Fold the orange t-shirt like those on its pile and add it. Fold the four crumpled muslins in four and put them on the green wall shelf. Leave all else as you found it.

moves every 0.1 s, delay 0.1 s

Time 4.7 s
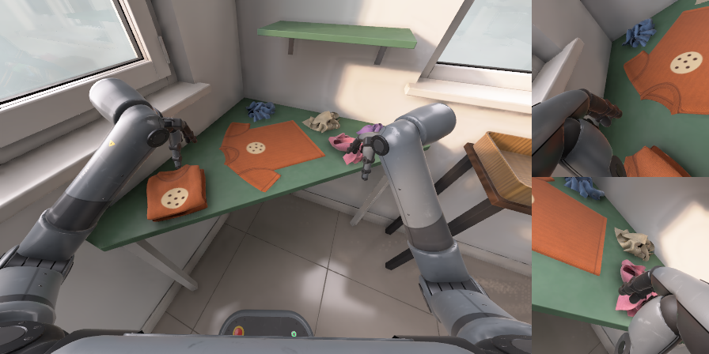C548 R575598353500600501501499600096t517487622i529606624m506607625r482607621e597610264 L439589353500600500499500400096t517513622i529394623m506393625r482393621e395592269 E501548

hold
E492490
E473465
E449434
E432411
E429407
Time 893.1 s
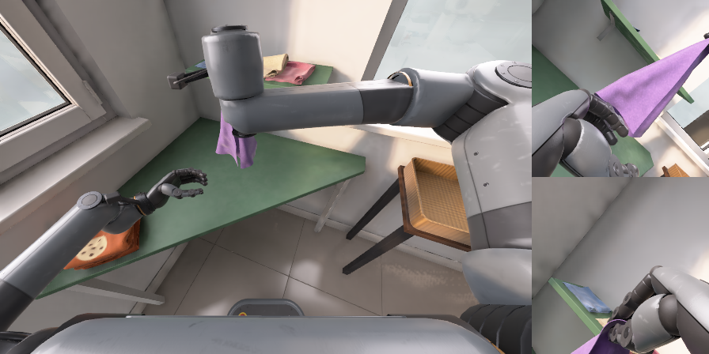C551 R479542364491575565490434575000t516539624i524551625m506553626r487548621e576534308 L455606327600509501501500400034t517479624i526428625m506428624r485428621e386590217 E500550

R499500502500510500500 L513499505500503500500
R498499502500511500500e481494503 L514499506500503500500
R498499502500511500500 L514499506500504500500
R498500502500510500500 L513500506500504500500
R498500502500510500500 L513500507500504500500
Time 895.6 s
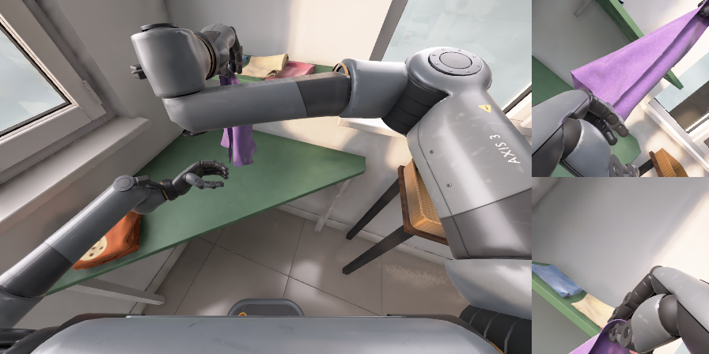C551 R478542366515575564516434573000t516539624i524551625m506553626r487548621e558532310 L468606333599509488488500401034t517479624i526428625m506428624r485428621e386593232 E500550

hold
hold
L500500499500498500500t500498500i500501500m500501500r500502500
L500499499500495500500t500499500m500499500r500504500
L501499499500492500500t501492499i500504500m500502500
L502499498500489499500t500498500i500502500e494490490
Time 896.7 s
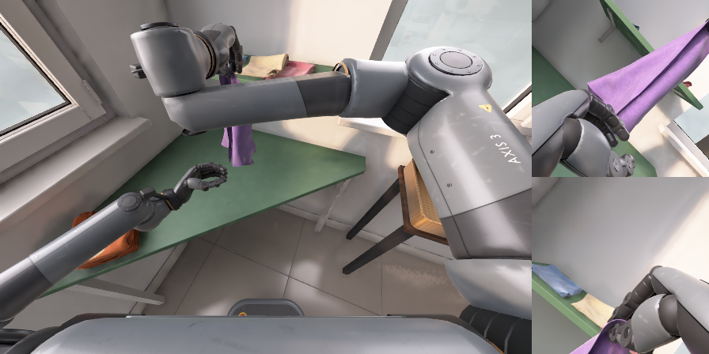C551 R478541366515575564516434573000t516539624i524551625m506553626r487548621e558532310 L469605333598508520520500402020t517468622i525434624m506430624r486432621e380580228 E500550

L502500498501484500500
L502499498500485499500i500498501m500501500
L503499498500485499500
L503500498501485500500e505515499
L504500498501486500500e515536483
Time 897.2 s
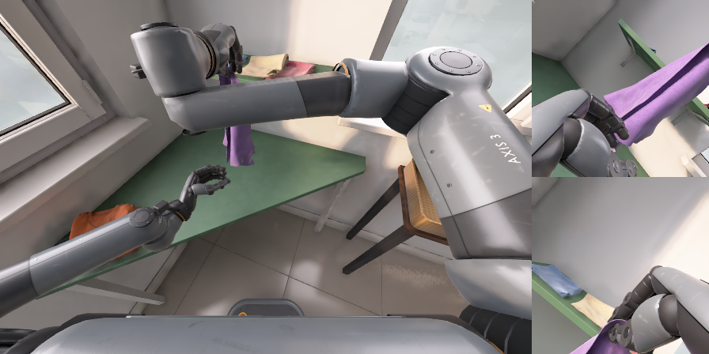C551 R478541366515575564516434573000t516539624i524551625m506553626r487548621e558532310 L470605333588507547547501412026t517474624i525432625m506432624r486432621e379579231 E500550

L505500498500486500500e530555465
L503499498500486500500e545562454
L502499498501486500500e558560452
L503499499501486500500e567552456
L503499501501486500500e572540463
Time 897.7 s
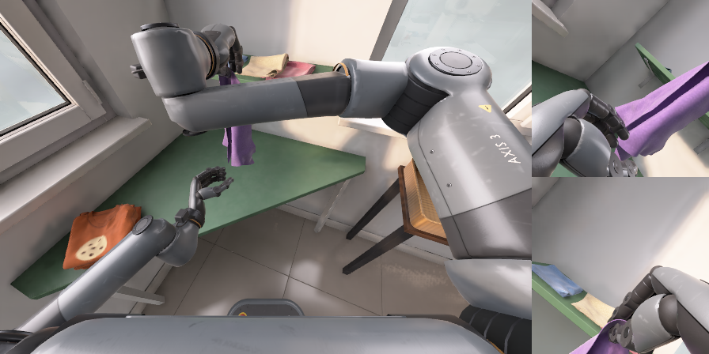C551 R478541366515575564516434573000t516539624i524551625m506553626r487548621e558532310 L471605333572507569569501428026t517474624i525432625m506432624r486432621e404608209 E500550

L503499502501485500500e573529470
L503499502501485500500
L503499503501485500500
L503499504501485500500
L503500504501485500500e547506498
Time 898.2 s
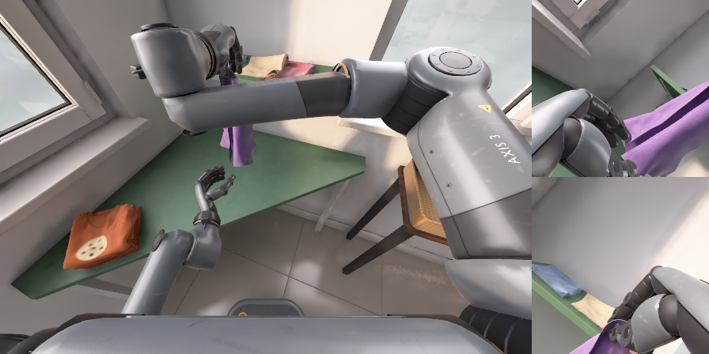C551 R478542366515575564516434573000t516539624i524551625m506553626r487548621e558532310 L471605334550506586586503450026t517474624i525432625m506432624r486432621e438619199 E500550

L503499505501485500500e534506505
L503498506501485500500e526507512
L503499507501484500500e519507517
L503499507501484501500e514508522
L503499507501484501500e511509526
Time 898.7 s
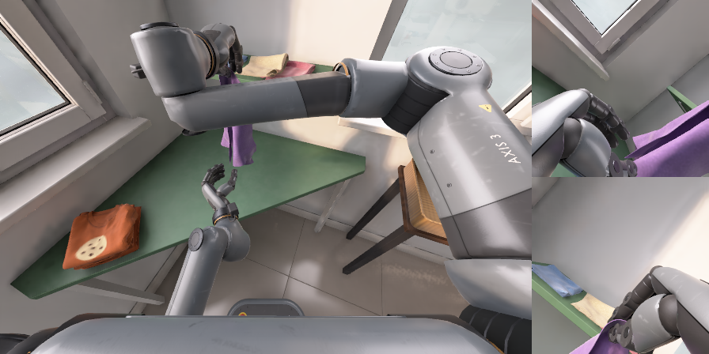C551 R478541366515575564516434573000t516539624i524551625m506553626r487548621e558532310 L471605338523505597597504477026t517474624i525432625m506432624r486432621e452622206 E500550

L503499507501484500500e510509529
L503499507501486500500e507507529
L502499506500488501500e504506528
L501500505500490501500e503504523
L501500504500493500500e502503516
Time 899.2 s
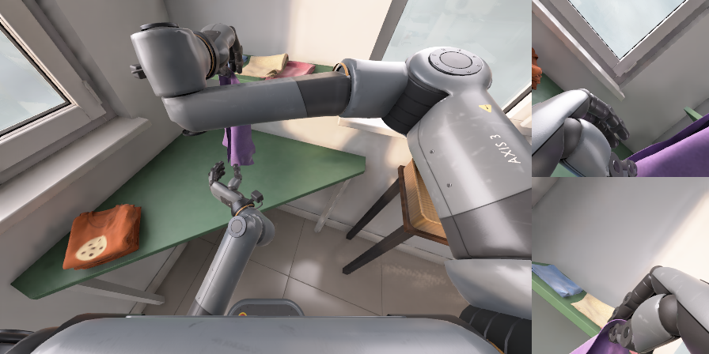C551 R478541366515575564516434573000t516539624i524551625m506553626r487548621e558532310 L471605341497504600600505502026t517474624i525432625m506432624r486432621e455626221 E500550

hold
hold
hold
hold
hold
hold
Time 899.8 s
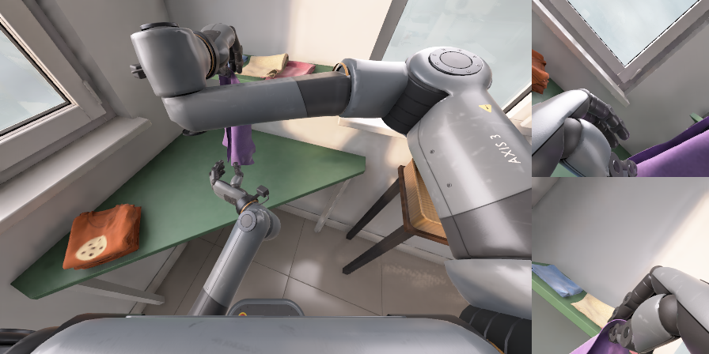C551 R478541366515575564516434573000t516539624i524551625m506553626r487548621e558532310 L471605342493504600600505507026t517474624i525432625m506432624r486432621e455626223 E500550

hold
hold
hold
hold
hold
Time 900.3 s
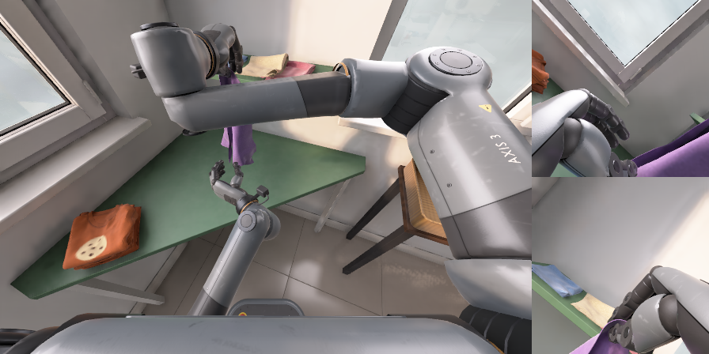C551 R478541366515575564516434573000t516539624i524551625m506553626r487548621e558532310 L471605342493504600600505507026t517474624i525432625m506432624r486432621e455626223 E500550

hold
hold
L497499500e494501503
L494499501e489501505
L493500502e488501506
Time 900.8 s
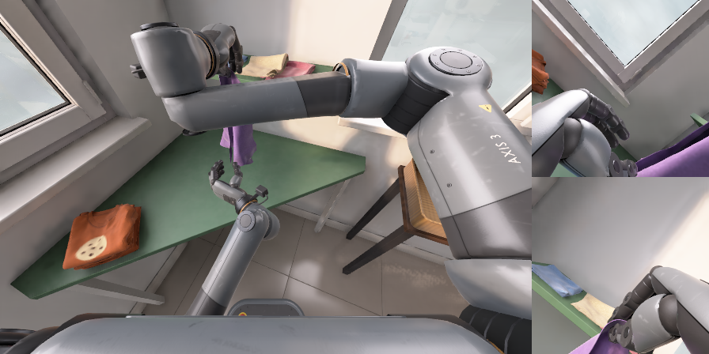C551 R478541366515575564516434573000t516539624i524551625m506553626r487548621e558532310 L470604342493504600600505507026t517474624i525432625m506432624r486432621e452626224 E500550

L493500502e489501506
L495500503501500500500e489502508
L496500504e490501509
L497500504e491501510
L498500505e492500511
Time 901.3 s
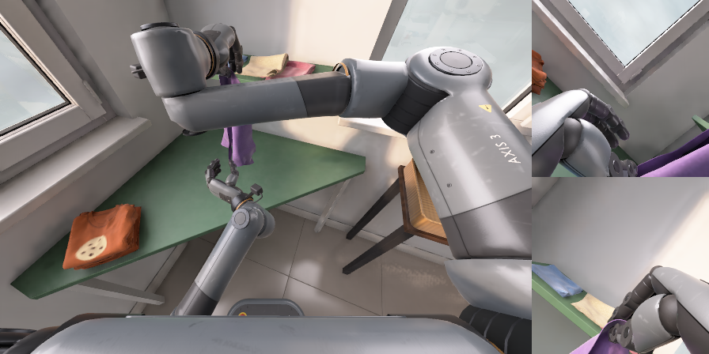C551 R478541366515575564516434573000t516539624i524551625m506553626r487548621e558532310 L467604344493503600600505507026t517474624i525432625m506432624r486432621e447627228 E500550

L499500506e493500511
L499500506e493500512
L499500506e493500512
L499499507e493500512
L499500507e493499512
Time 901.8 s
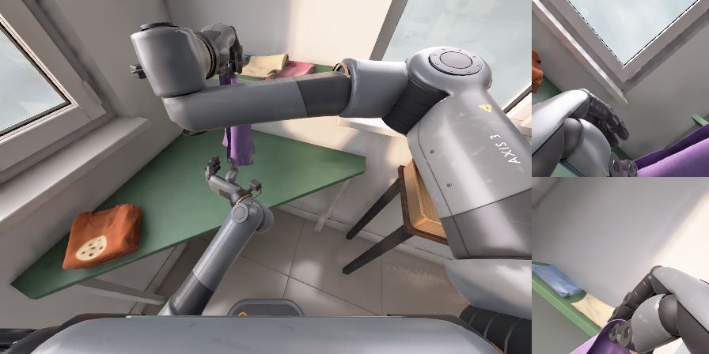C551 R478541366515575564516434573000t516539624i524551625m506553626r487548621e558532310 L467604347493503600600505507026t517474624i525432625m506432624r486432621e443627234 E500550

L499500507e493499512
L499500507e493499512
L499500507e493499513
L499500507e494498513
L499499507e494498512
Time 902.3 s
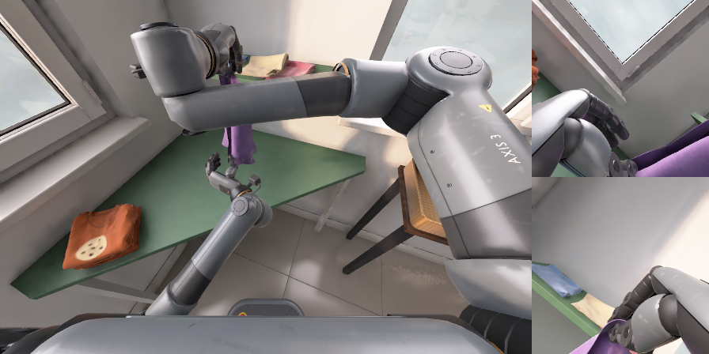C551 R478541366515575564516434573000t516539624i524551625m506553626r487548621e558532310 L466604351493503600600505507026t517474624i525432625m506432624r486432621e439626241 E500550

L499500507e494497512
L499500507e494497512
L498500507e497498509
L498500507e500499506
Le501500504
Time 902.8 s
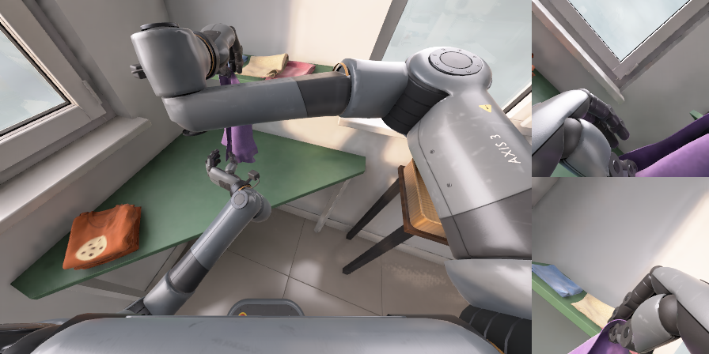C551 R478541366515575564516434573000t516539624i524551625m506553626r487548621e558532310 L465605355493503600600505507026t517474624i525432625m506432624r486432621e436625246 E500550

hold
hold
hold
L500500500
hold
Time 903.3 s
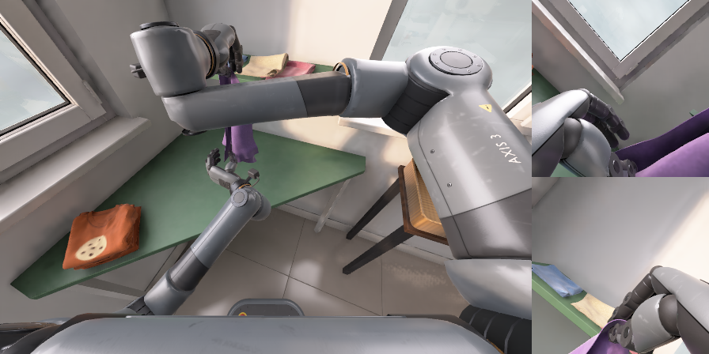C551 R478541366515575564516434573000t516539624i524551625m506553626r487548621e558532310 L465604356493503600600505507026t517474624i525432625m506432624r486432621e436625246 E500550

hold
hold
hold
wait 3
L501500500t500494500i499505500m500504500r500505500
L501500501499499501500
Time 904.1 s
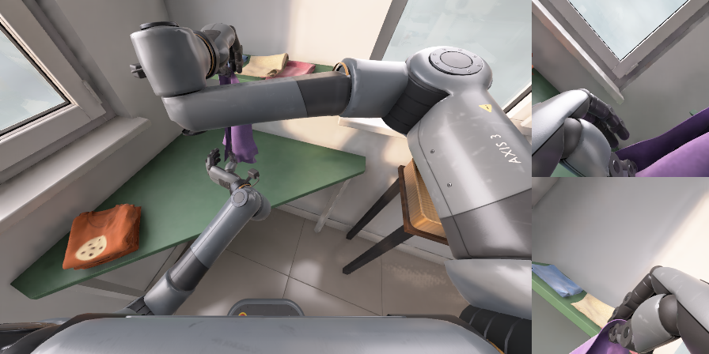C551 R478541366515575564516434573000t516539624i524551625m506553626r487548621e558532310 L465604356493503600600505507024t517474624i525433625m506433624r486433621e436625246 E500550

L501500501t500494500i499506500m500505500r500505500
L501500500t500495500i499506500m500505500r500505500
L502500500t500495500i499506500m500504500r500505500
Lt500495500i499506500m500505500r500506500
L502500500t500495499i499506499m500505500r500506500
